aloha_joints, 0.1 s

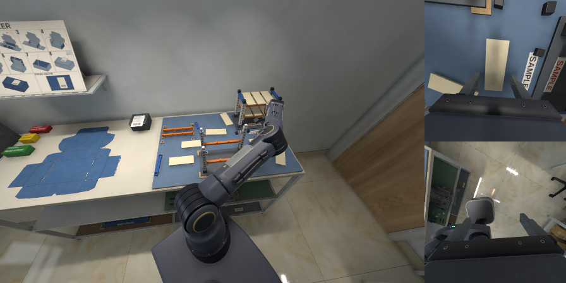R joints 11 3 18 82 -21 97 4, 390 -297 396, 0 0 -100, 0 -100 0, 110. L joints -4 77 -73 38 51 80 120, 657 357 69, 0 0 -100, 50 86 0, 69. Torso joints 574. Base. Head 53 49. Camera 21 62 726, 40 53 -75, 80 -61 0
[-0.076, 1.341, -1.275, 0.655, 0.897, 1.401, 2.093, 0.63, 0.195, 0.055, 0.312, 1.427, -0.366, 1.696, 0.077, 1.00, 0.574, 0.000, 0.000, 0.000, 0.921, 0.850]

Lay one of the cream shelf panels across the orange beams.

[-0.069, 1.359, -1.266, 0.656, 0.900, 1.379, 2.094, 0.63, 0.194, 0.055, 0.312, 1.426, -0.366, 1.696, 0.077, 1.00, 0.574, 0.000, 0.000, 0.000, 0.918, 0.849]
